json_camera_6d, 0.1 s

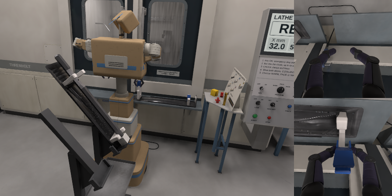R -89 -140 2093, 4 74 68, -98 -11 18, 28, tips 0 -22 145, 0 23 146. L -454 -229 2065, 11 72 69, -98 -4 20, 37, tips 0 28 146, 0 -26 147. Base. Camera 1525, 4 -92 -40
{"right": {"position": [-0.089, -0.140, 2.093], "rotation": [-0.205, 0.667, -0.716, -0.978, -0.111, 0.177], "gripper": 0.028, "thumb": [0.000, -0.022, 0.145], "index": [0.000, 0.023, 0.146]}, "left": {"position": [-0.454, -0.229, 2.065], "rotation": [-0.174, 0.695, -0.698, -0.978, -0.042, 0.203], "gripper": 0.037, "thumb": [0.000, 0.028, 0.146], "index": [0.000, -0.026, 0.147]}, "base": [0.000, 0.000, 0.000]}

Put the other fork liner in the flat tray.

{"right": {"position": [-0.085, -0.120, 2.100], "rotation": [-0.195, 0.666, -0.720, -0.980, -0.110, 0.163], "gripper": 0.013, "thumb": [0.000, 0.003, 0.135], "index": [0.000, -0.015, 0.127]}, "left": {"position": [-0.454, -0.229, 2.065], "rotation": [-0.174, 0.695, -0.698, -0.978, -0.042, 0.203], "gripper": 0.037, "thumb": [0.000, 0.027, 0.147], "index": [0.000, -0.026, 0.147]}, "base": [0.000, 0.000, 0.000]}
